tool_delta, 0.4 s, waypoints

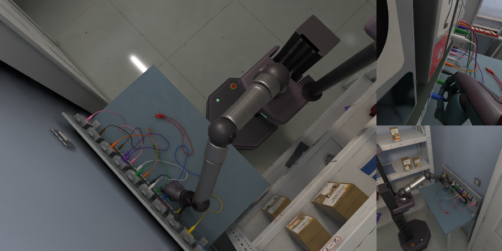R -106 1419 -121, -33 90 -28, -70 -3 72, 0, tips 14 38 105, 18 58 108, 6 45 63, -10 43 56, -22 41 51. Base. Camera 1497, 0 99 15, 100 0 0

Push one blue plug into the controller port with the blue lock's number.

R497501496500501499501t500498500i500500500m500500501r500500500l500500500 B500500500
